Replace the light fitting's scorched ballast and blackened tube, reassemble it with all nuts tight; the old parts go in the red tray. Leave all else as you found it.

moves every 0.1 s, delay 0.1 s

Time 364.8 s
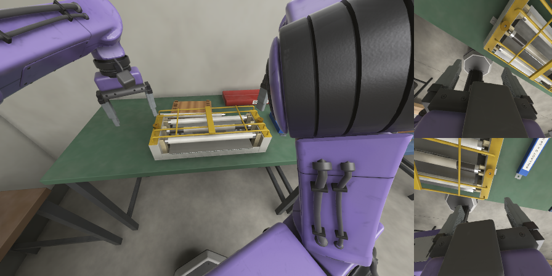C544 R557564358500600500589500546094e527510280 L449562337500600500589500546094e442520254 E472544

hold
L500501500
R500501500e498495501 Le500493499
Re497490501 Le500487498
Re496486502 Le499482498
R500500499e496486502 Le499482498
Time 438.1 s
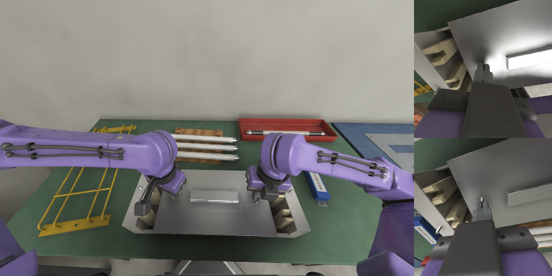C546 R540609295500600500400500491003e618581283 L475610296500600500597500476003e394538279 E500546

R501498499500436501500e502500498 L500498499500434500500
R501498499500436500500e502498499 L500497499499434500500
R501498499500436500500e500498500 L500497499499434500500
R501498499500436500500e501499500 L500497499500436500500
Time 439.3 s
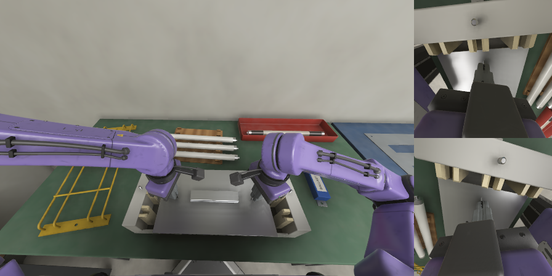C546 R540609295500600500538500407003e618583284 L475610296500600500529500596003e403522269 E500546

hold
R502497500500501500540 L501497500500500500540
hold
hold
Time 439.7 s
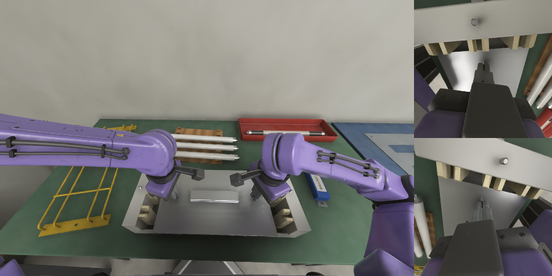C546 R540609295500600500539500408011e618583284 L475610296500600500529500596011e403522269 E500546

hold
R499501500500503500500 L499501499500502500500
R499500500500514500500 L499500499500514500500
R500500500500528500500 L500500499500529500500
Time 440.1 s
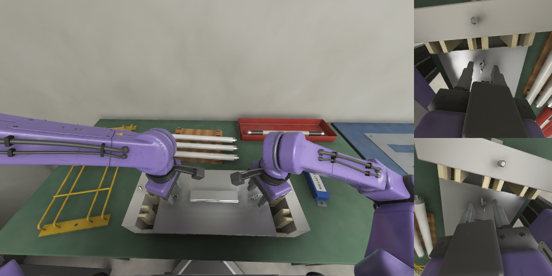C546 R540609295500600500538500407043e618583284 L475609296500600500529500596043e402522269 E500546

R500500500500546500500 L500500500500546500500e487520514
R500500500500558500500 L500500500500558500500
R500500500500565500500e505481495 L499500501500565500500e485528518
R500500500500567500500 L500500500500567500500
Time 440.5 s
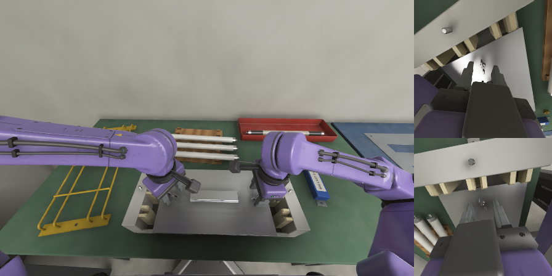C546 R540609295500600500492500400043e619578283 L475609296500600500569500572043e398528273 E500546

R500500500500568500500 L500500500500568500500e488527516
R500499500500569500500 L500500500500568500500
R500499500500569500500e503483495 L500500500500568500500e491527514
R500500500500569500500 L500501500500568500500
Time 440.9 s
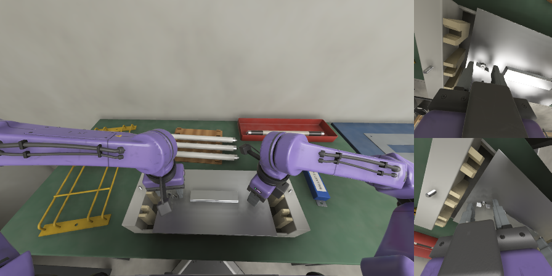C546 R540609295500600500422500438043e621571281 L475609296500600500600500499043e394537278 E500546

R500500500500568500500 L500501500500568500500e494525512
R500500500500568500500 L500500500500569500500
R500500500500568500500e501485495 L500500500500569500500e496524510
R500500499500568500500 L500500500500568500500
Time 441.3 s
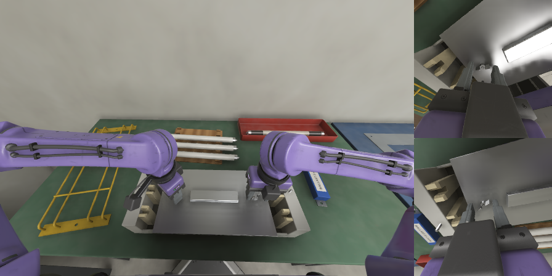C546 R540609295500600500403500526043e622564278 L475609296500600500559500419043e392547283 E500546

R500500500500568500500 L500501500500568500500e498524510
R500499500500568500500e500485495 L500500500500568500500
R500500500500569500500 L500500500500568500500
R500500500500569500500 L500500500500568500500e499522508
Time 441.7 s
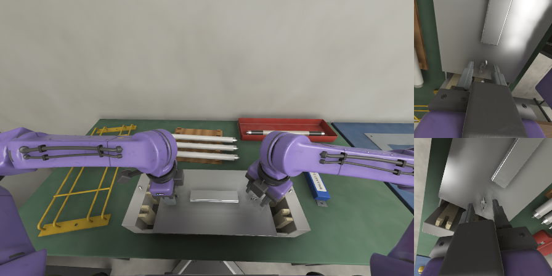C546 R540609295500600500444500583043e622560277 L475609296500600500490500400043e391553286 E500546

R500500500500568500500 L500500500501568500500
R500500500499568500500e498487496 L500501499501569500500e501525508
R500500500499568500500 L500501500500569500500
R500500499499569500500 L500501500500568500500e502525507
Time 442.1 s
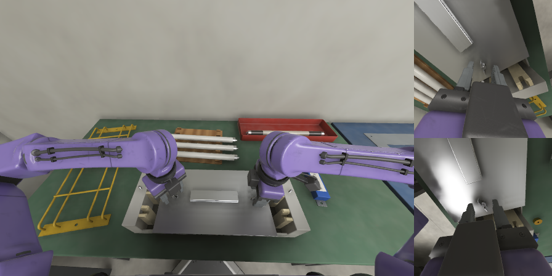C546 R540609295500600500523500597043e621555275 L475609296500600500420500440043e391561288 E500546

R500500500500569500500 L500500500500568500500
R500500499500568500500e497485494 L500500500500568500500e503525505
R500500500500568500500 L500500499500568500500
R500500500500568500500e497485493 L500500500500568500500e505527506
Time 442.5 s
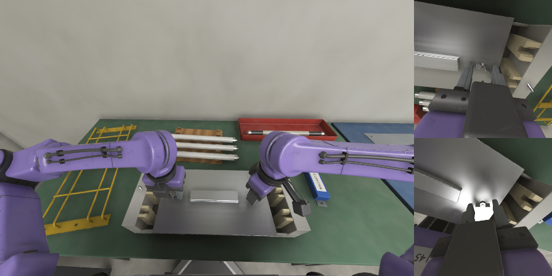C546 R540609295500600500588500548043e621549273 L475610296500600500402500518043e392569291 E500546

R500500500500568500500 L500501500500568500500
R500500500500568500500e495484493 L500500500500569500500
R500499500500569500500 L500500500500568500500
R500500500500567500500e494483492 L500500500500567500500
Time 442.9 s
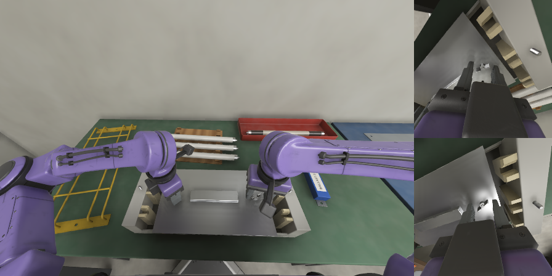C546 R540610295500600500591500459043e619542269 L475610296500600500456500590043e395580293 E500546

R500500500500559500500 L500501500500559500500e504512502
R500500500500548500500 L500501500500548500500e500504500
R500500500500530500500 L500500500500530500500
R500499500500515500500
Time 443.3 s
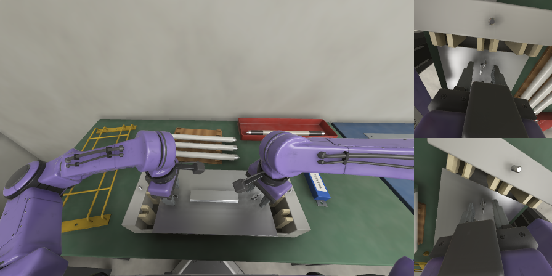C546 R540609295500600500550500413043e617538267 L475610296500600500517500599043e396583293 E500546

hold
R500500500
hold
R500500500500499500460 L500500500500500500460
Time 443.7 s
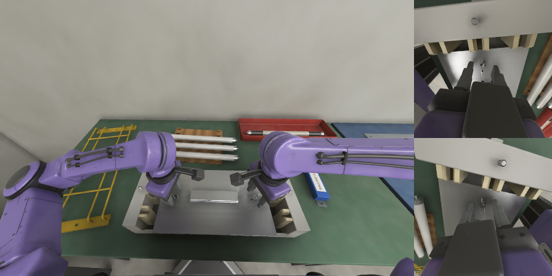C546 R540610295500600500538500407043e617537267 L475610296500600500529500596043e396584293 E500546

R500500500500499500460 L500500500500500500460
R499500500500500500472 L500500500500500500469
hold
R500500499500498500500 L500500500500498500500
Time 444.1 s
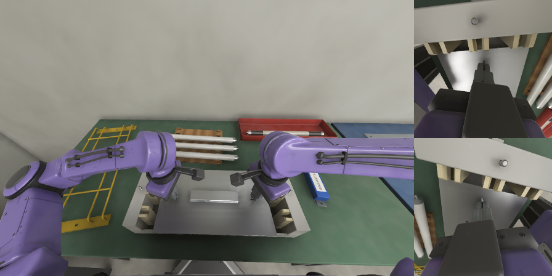C546 R540610295500600500538500408003e617537267 L475610296500600500529500596003e396583293 E500546

R500500499500486500500 L500500500500486500500
R500500499500471500500e504511504 L500500500500471500500
R500500499500454500500 L500500500500454500500
R500500499500442500500e506519509 L500499500500442500500e493479496
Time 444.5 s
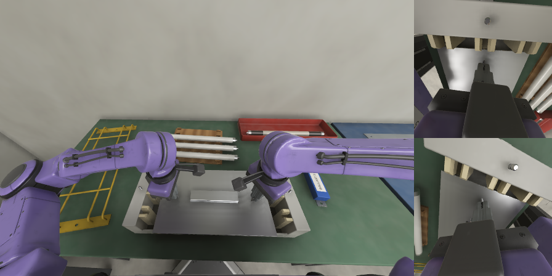C546 R540609295500600500562500422003e618539268 L475610296500600500501500600003e395580293 E500546

R500500499500434500500 L500499500500435500500
R500500499500431500500e506520510 L500499500500432500500
R500499499500431500500 L500499499500432500500
R500499499500431500500e504519508 L500499499500432500500e496476494
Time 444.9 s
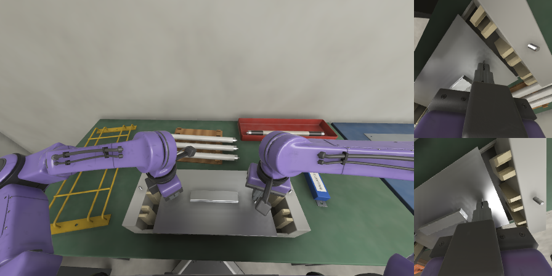C546 R540610295500600500598500480003e619544270 L475610296500600499436501577003e393573292 E500546

R500499498500431500500 L500499499500432500500
R501499498500431500500 L500499499500432501500e497476494
R501499499500431500500 L500499499500431501500
R501499499500430500500e503517507 L500499499500431501500e500477494
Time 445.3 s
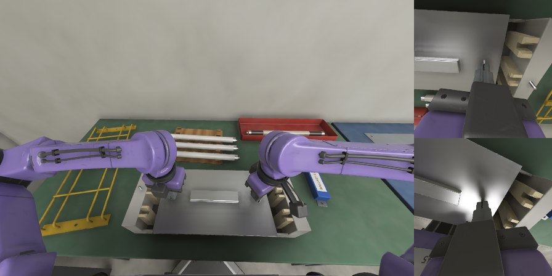C546 R540609295500600500581500558003e621549273 L475610296501600500400501506003e392565289 E500546

R501499499500430500500 L500499499500431500500
R501499499500431500500 L500498499500432500500
R501499499500431500500e502517506 L501498499500432500500e501477493
R501499499500431500500 L501498499499432500500
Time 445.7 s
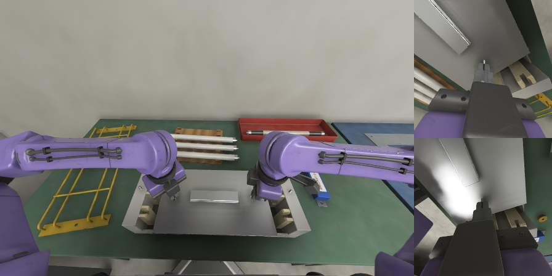C546 R539609295500600500512500599003e621555275 L475610296501600500428501430003e391556287 E500546

R501499499500431500500 L501498499499432500500e502479492
R501499499500431500500 L501498499499431500500
R501498500500431500500e500516505 L501498500500431500500e502477490
R501498500500431500500 L501498500500431500500
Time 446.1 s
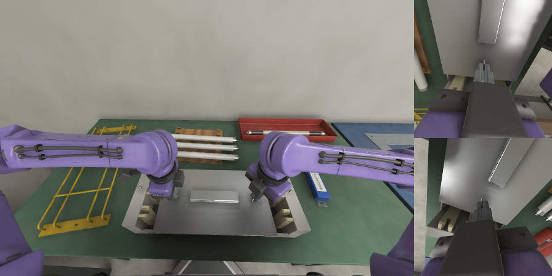C546 R540609295500600500435500576003e622560277 L475610296500600500503500400003e392548284 E500546

R501498500500432501500 L501498500500432500500e504478490
R501498500500432501500 L501498500500432500500
R501498500500432501500e499517505 L501498500500432500500e506477488
R501498500500431500500 L501498500500432500500
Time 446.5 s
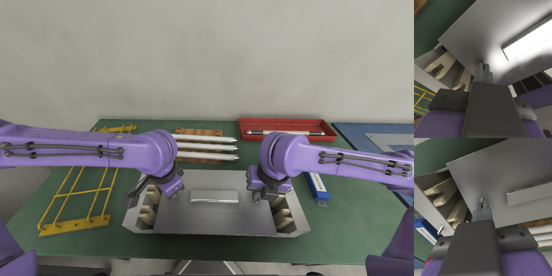C546 R540609295500600500400500503003e622566279 L475610296500600500575500434003e394541280 E500546

R500498500500431500500 L500497500500431500500e509476486
R500498500500431500500 L500497500500431500500
R500498500500432500500e496519506 L500497500500432500500e512474484
R500498500500432500500 L500497500500432500500
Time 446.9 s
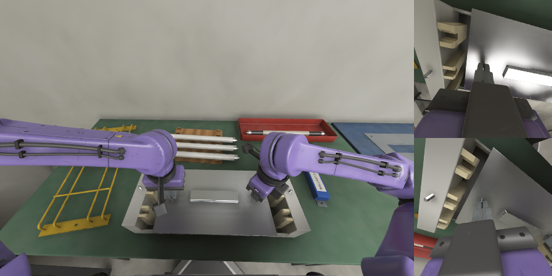C546 R540609295500600500438500422003e620573281 L475610296500600500598500521003e398530274 E500546

R500498500500432500500 L500497500500432500500e516473481
R500498500500433500500 L500497500500433500500
R500498500500441500500e494519505 L500497500500441500500e517477481
R500497499500451500500 L500497500500452500500
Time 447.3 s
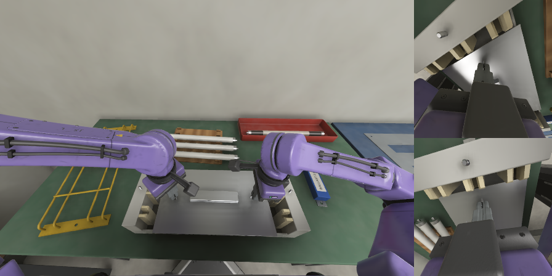C546 R540609295500600500512500401003e619580283 L475610296500600500553500585003e404520267 E500546

R500497499500469500500 L500497500500469500500
hold
hold
hold
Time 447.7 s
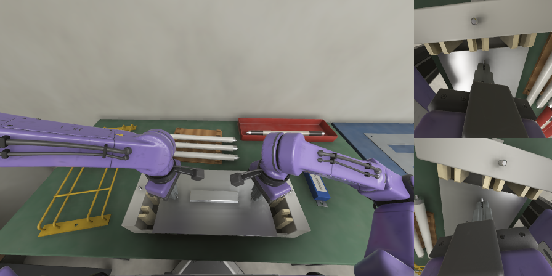C546 R540609295500600500539500408003e618583284 L475610296500600500529500596003e406517265 E500546

hold
R500498499500500500540 L500497500500501500540
hold
hold
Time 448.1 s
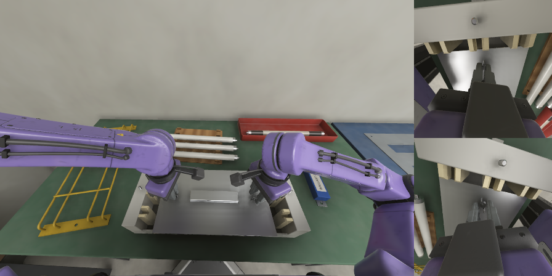C546 R540609295500600500539500408036e618583284 L475609296500600500528500596024e407517265 E500546

R500500500
R500500500499508500500 L500500500500508500500
R500500500500521500500 L500500499500521500500e490511508
R500500500500538500500 L500500499500538500500
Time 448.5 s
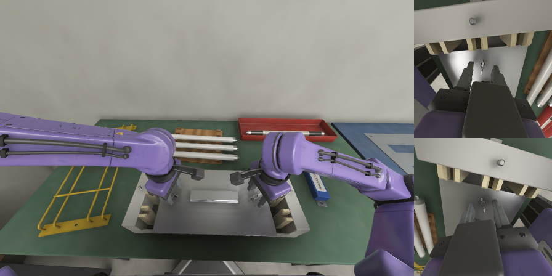C546 R540609295500600500534500406043e618582284 L475609296500600500533500594043e406517265 E500546

R500500500500552500500 L500500499500552500500e482523519
R500500500500562500500e506483495 L500500500500562500500
R500500500500567500500 L500500500500567500500
R499500500500568500500 L500501500500568500500e484528518
